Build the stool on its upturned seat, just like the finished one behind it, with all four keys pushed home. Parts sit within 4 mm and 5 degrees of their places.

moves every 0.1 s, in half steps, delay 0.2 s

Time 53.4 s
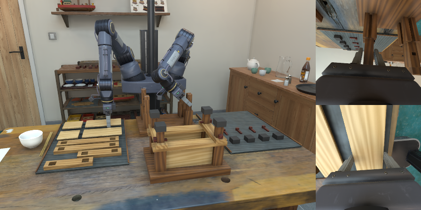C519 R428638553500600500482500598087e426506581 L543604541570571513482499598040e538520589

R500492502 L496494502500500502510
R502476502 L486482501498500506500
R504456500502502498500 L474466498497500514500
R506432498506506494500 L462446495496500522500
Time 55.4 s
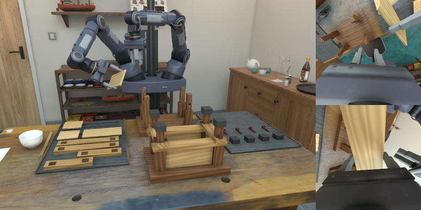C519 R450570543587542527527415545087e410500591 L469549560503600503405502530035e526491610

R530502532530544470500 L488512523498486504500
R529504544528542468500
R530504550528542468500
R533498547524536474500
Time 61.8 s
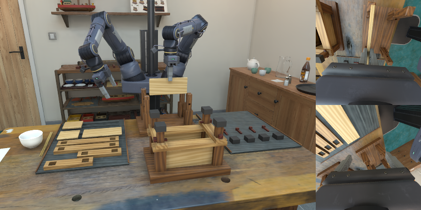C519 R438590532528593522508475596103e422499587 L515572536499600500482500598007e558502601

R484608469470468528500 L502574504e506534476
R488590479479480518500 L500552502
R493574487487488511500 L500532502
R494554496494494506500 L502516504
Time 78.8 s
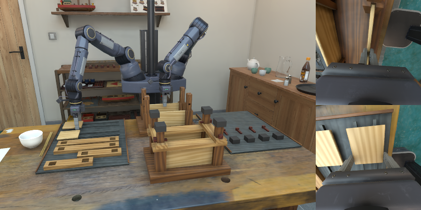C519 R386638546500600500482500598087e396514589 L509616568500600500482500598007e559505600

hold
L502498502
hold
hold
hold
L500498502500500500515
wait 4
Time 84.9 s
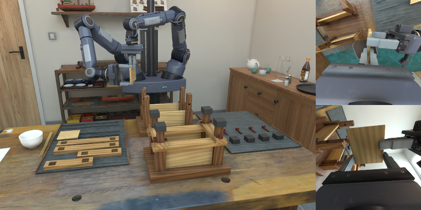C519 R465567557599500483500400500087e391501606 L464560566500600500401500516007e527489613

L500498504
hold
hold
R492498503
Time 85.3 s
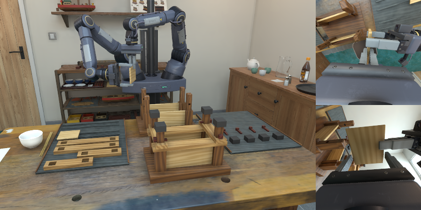C519 R465567557599500484500400500110e391501605 L464560566500600500401500516007e527489613

R475500508 L504498500
R453502509496496504493 L508496497500494500500
R434504503489488509500 L515494487500486502500
R428508493481478519500 L528494472502474504500
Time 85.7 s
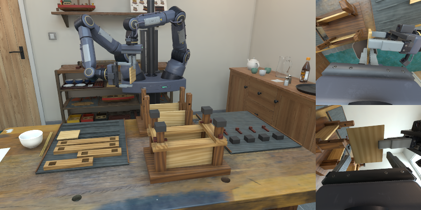C519 R461567558599500484500400500110e390500607 L464560566500600500401500516007e527489612

R439514479474468526500 L546496453502464504500
R448518470468464532500 L558504442500464502500e522516480
R448520468465462535500 L563516441500472498500e518522475
R448520468465460535500 L552528452498482496500e510520477
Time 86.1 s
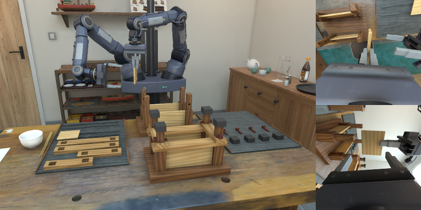C519 R447570555599514501514402517103e391502605 L472559558498600501400498495007e531491610

R448522468465460533500 L530534474498490496500
R444524468465460534500 L515536489
R444522466465462534500 L506538498
R443522464465460536500 L504544502
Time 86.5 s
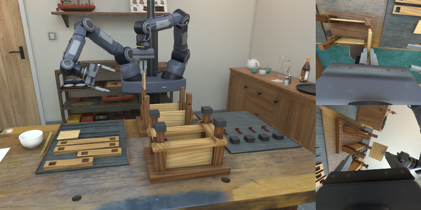C519 R435575547588542522528417548103e394506597 L480566549500600501402500482007e532494606

R445524462465460536500 L502548504
R443530462465462534500 L502560502
R443538462465462534500 L502574502
R443550460467462534500 L502570504
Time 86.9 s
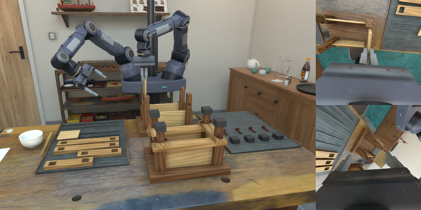C519 R423579539568566530528438573103e397509592 L481575549500600501402500482007e532496605

R443558458467462534500 L500548504
R441572459465462534500 L500528502
R441584457465462534500e503524484 L502516502
R441592455465462535500 L502508502
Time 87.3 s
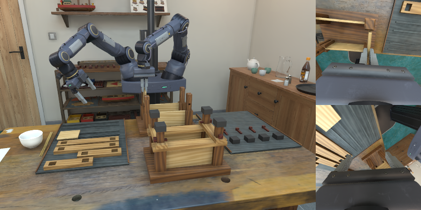C519 R410590530540587527516464592103e402513587 L481589549500600501402500483007e531500601

R445592456465462534500
R453586462470468528500
R466578473478476520500
R481564485487486513500 L502498502
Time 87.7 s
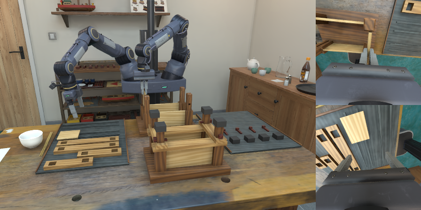C519 R395612519508599508491493599103e402519583 L481591549500600501402500483007e531501601

R492548495494494506500
R500532500
hold
R502500502498502500500
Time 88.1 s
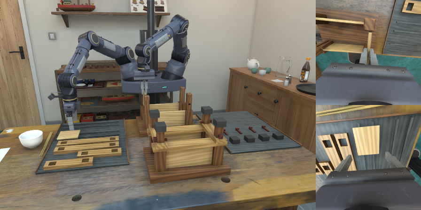C519 R391625515500600501481499598103e403524580 L481591548500600501402500483007e531501601

hold
R502498504
hold
R502506502 L504502502
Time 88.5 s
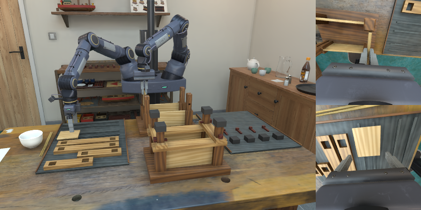C519 R391626515500600500482500598103e402524580 L481591549500600501402500483007e531501601

R502520502 L506510504
R502534504 L508518505
R502540502 L504518502
R502532502 L502512502
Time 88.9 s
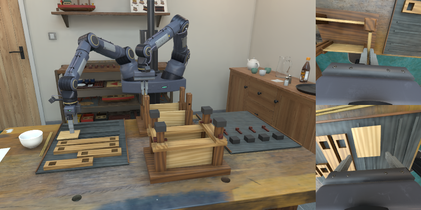C519 R391628515500600500482500598103e402526580 L481593549500600501402500483007e531501600

R502514502
hold
L502498502
hold
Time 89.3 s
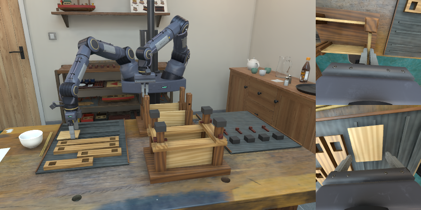C519 R391635515500600500482500598103e402530578 L482596549500600501402500483007e531502600

hold
R502510502 L502512502
R502520502500500502460 L502528502
R500516502500500502460 L502542502
R502504500500500500460 L502548502
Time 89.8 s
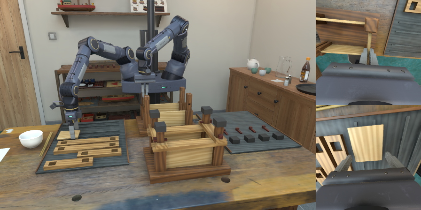C519 R392636515500600500482500598103e403532578 L482598549500600501402500483007e530504599

L502552504
R502498502500500500460 L502550502e497530482
R500496502500500500490 L502546502
R502496502500500500490 L502534502
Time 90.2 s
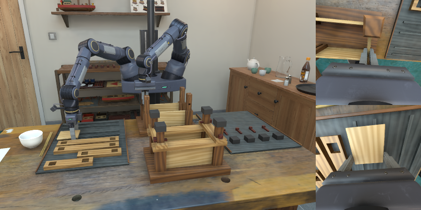C519 R392638515500600500482500598087e403532577 L482609549500600501402500483007e529509596

R502498502500500500490 L500522502
L500514502
L502506502
hold
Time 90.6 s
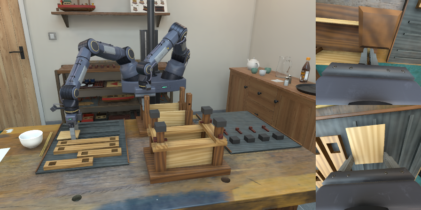C519 R392638515500600500482500598087e403532577 L481615549500600501402500483007e528512594

hold
hold
hold
hold
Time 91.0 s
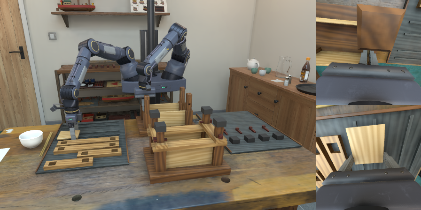C519 R392638515500600500482500598087e403533577 L481616549500600501402500482007e528513594

hold
hold
L502498502
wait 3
L502498502500500500515
hold
hold
